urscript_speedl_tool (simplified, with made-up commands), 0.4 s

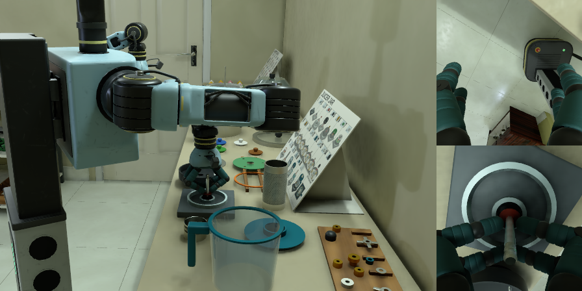R -24 489 1086, 1 100 -6, -94 -1 -34, 11, tips 19 -13 109, 19 15 109, -19 6 108, -19 -6 108. L -265 303 1441, 0 100 0, 50 0 -87, 112, tips 19 66 131, 19 -66 131, -19 -66 131, -19 66 131. Base. Camera 521, 1 31 95, 100 -2 0

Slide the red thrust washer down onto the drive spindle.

right: speedl(in_tool([0.000, 0.000, 0.003, 0.00, 0.00, 0.00]), a=5)
right: rq_move(211)
right: set_thumb([0.000, -0.017, 0.004])
right: set_index([0.000, 0.021, 0.006])
right: set_middle([0.000, 0.017, 0.005])
right: set_ring([0.000, -0.017, 0.005])
left: speedl(in_tool([0.000, 0.000, 0.000, 0.00, 0.00, 0.00]), a=5)
left: rq_move(0)
left: set_thumb([0.000, 0.000, 0.000])
left: set_index([0.000, 0.000, 0.000])
left: set_middle([0.000, 0.000, 0.000])
left: set_ring([0.000, 0.000, 0.000])
set_base([0.000, 0.000, 0.000])
